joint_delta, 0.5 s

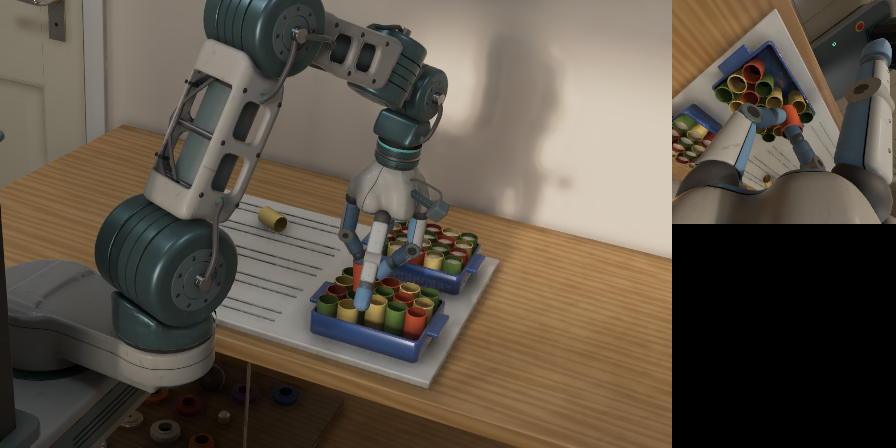R joints 95 -71 19 102 -7 61 -118, 398 -288 124, -1 7 -100, -19 98 8, 0, tips 0 -9 157, 116 0 145, 0 9 157, -116 0 145. Torso joints 536. Base. Camera -736 -620 764, 85 29 -44, 37 -93 9

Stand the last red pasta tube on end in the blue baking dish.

R531556538475413517531500t500502499i503500497m500498499r500500499 B500500500
